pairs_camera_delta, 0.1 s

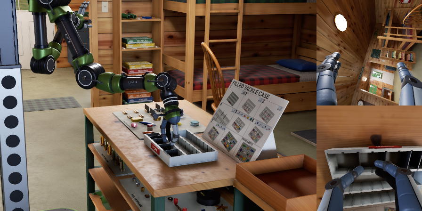R 47 141 1956, -6 94 35, -43 -34 84, 25, tips 0 -22 145, 12 21 146, -12 21 146. L -423 -548 2919, 35 -51 78, 9 85 52, 126, tips 0 75 145, 12 -74 147, -12 -74 147. Base. Camera 718, 1 -97 -26

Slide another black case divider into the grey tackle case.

R: position x=-13 y=-28 z=+73 rotation rx=+0.1 ry=-10.2 rz=-2.7 grip=+1 thumb thumb_x=+0 thumb_y=+0 thumb_z=+0 index index_x=+0 index_y=+0 index_z=+0 middle middle_x=+0 middle_y=+1 middle_z=+0 | L: position x=+0 y=+0 z=+0 rotation rx=-0.1 ry=+0.0 rz=+0.0 index index_x=+0 index_y=+0 index_z=+0 middle middle_x=+0 middle_y=+0 middle_z=+0 | base forward=+0 left=+0 turn_left=+0.0
